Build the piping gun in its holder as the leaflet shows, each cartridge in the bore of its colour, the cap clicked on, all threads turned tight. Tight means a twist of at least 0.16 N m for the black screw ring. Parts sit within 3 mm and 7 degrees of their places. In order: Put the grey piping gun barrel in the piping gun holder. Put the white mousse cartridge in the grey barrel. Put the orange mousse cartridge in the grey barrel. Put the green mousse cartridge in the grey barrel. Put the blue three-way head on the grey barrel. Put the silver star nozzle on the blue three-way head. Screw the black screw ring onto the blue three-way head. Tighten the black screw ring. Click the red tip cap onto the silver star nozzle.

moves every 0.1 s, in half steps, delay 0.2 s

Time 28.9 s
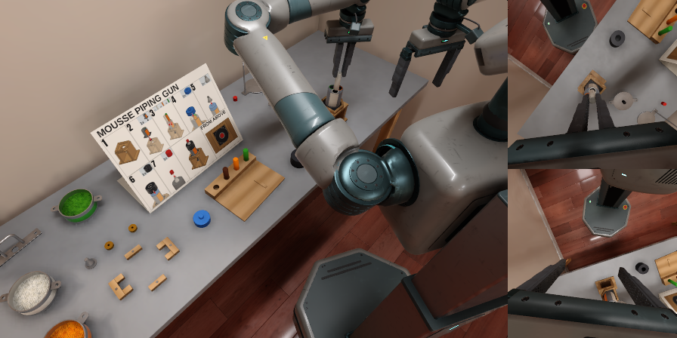C552 R610650434500600500404500471128e682599475 L566665473500600500400500496017e495598428

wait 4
L498498496
hold
hold
hold
L500506497500500503500
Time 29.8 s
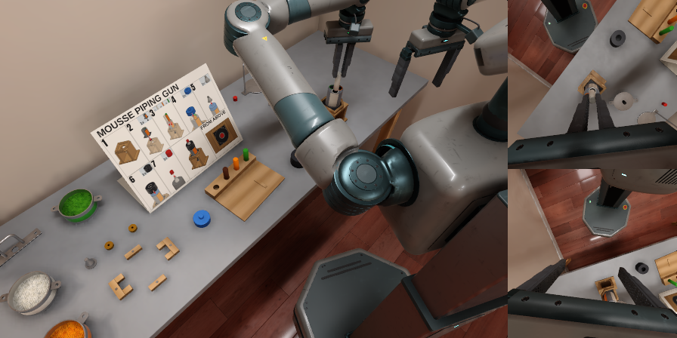C552 R610650434500600500404500471128e682599475 L566665473500600500400500496017e494598428

L498514496499500504500e508504506
L498526496e509506508
L500536497
L500550497
L500562497
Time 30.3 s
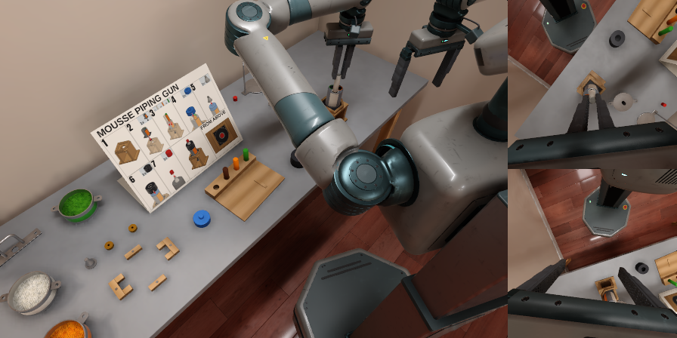C552 R610650434500600500404500471128e682599475 L566667473498600500400498496017e495598428

L500562497
L500552497
L500534497
hold
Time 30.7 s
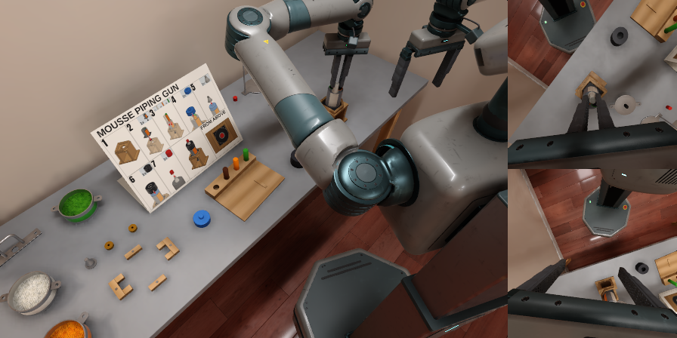C552 R610650434500600500404500471128e682599475 L566678473498600500400498496017e495604430

hold
hold
L500500497500500500510
hold
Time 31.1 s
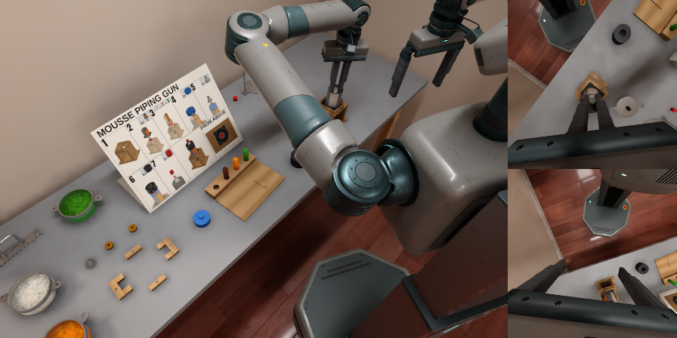C552 R610650434500600500404500471128e682599475 L566681473498600500400498496017e494606430

hold
hold
L500494497
L500476497
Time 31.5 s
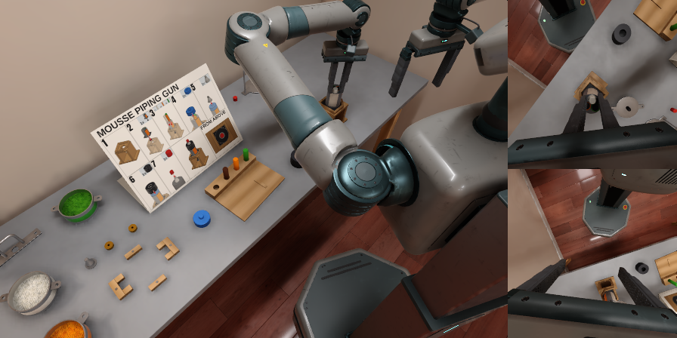C552 R610650434500600500404500471128e682599475 L566681473498600500400498496027e494606430

L494458495
L470448480500502500500
L440452459500506500503
L411474441500510500500e417490440
